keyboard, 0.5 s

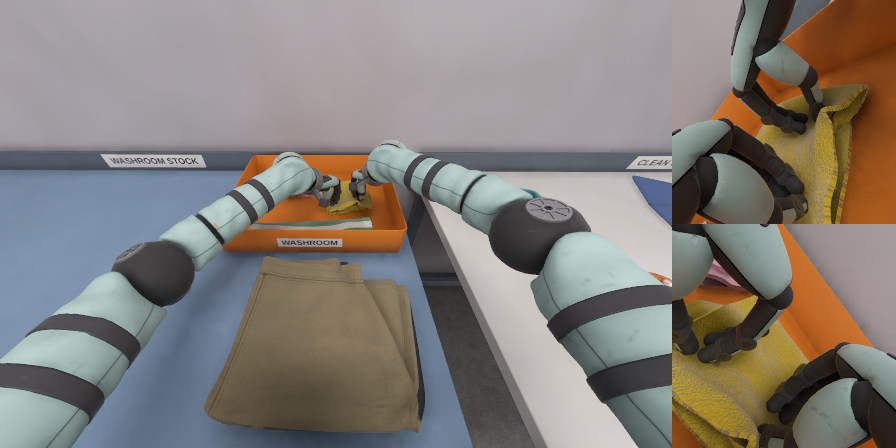R 64 399 542, -3 100 7, -31 -8 95, 11, tips 14 29 103, 18 52 105, 3 53 105. L -8 400 518, 12 98 16, -56 20 -80, 1, tips 13 -33 103, 17 -46 104, 4 -49 104. Base. Head 0 26. Camera 1227, 0 68 73, 100 0 0

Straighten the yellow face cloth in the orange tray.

R> d1 w10 i5 j1 z3 L> d1 w11 i2 q1 l1 z5 thumb 0 1 0 middle 0 -1 1
